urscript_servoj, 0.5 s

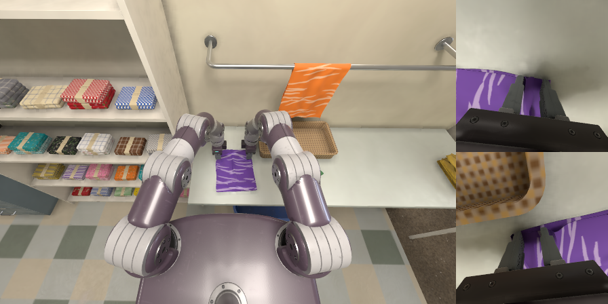R joints -9 79 6 63 0 33 -81, 548 -113 16, -1 0 -100, -100 0 1, 30. L joints -16 78 9 58 0 34 -74, 544 54 16, 1 0 -100, 100 0 1, 30. Torso joints 815. Base. Head 0 57. Camera 14 0 877, 54 0 -84, 0 -100 0
servoj([-0.1567, 1.3743, 0.1023, 1.0929, -0.0024, 0.5752, -1.4128]) # right
rq_move(173) # right
servoj([-0.2736, 1.3611, 0.1645, 1.0089, -0.0063, 0.5964, -1.2924]) # left
rq_move(174) # left
set_torso([0.815])
set_base([0.000, 0.000, 0.0000])
set_head([0.0017, 1.0014])

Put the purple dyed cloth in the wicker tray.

servoj([-0.1560, 1.2695, 0.1157, 1.1738, -0.0024, 0.5845, -1.4135]) # right
servoj([-0.2738, 1.2561, 0.1799, 1.0878, -0.0071, 0.6051, -1.2915]) # left
set_base([0.000, 0.000, -0.0001])
